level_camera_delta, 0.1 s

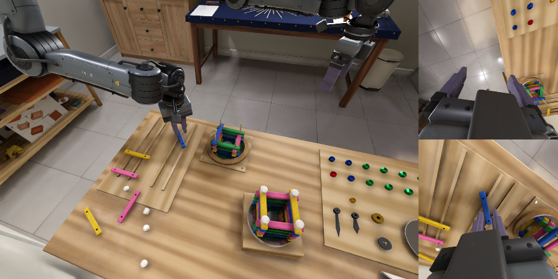R -121 496 472, 0 100 0, 93 0 37, 20. L 364 336 515, 0 100 0, -71 0 -70, 94. Base. Camera 556, -3 76 65, 100 3 0

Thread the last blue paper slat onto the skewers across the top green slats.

R495517498500500500500 L500500500 B500500500
